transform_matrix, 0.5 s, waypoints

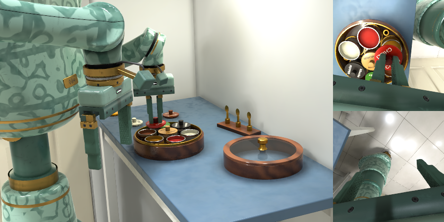R 386 -277 224, 0 0 -100, 0 -100 0, 110. L 251 242 106, 0 1 -100, -90 -44 0, 13. Base. Camera 800 -1038 550, -36 89 -29, 93 36 -5
right matrix: 1.000 0.000 0.000 0.386 0.000 -1.000 0.000 -0.277 0.000 0.000 -1.000 0.224; gripper: 0.110
left matrix: 0.443 -0.897 -0.002 0.251 -0.897 -0.443 0.011 0.242 -0.011 -0.003 -1.000 0.106; gripper: 0.013
base: 0.000 0.000 0.000

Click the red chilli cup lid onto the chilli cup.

left matrix: 0.410 -0.912 -0.001 0.272 -0.912 -0.410 0.012 0.214 -0.011 -0.004 -1.000 0.102; gripper: 0.000
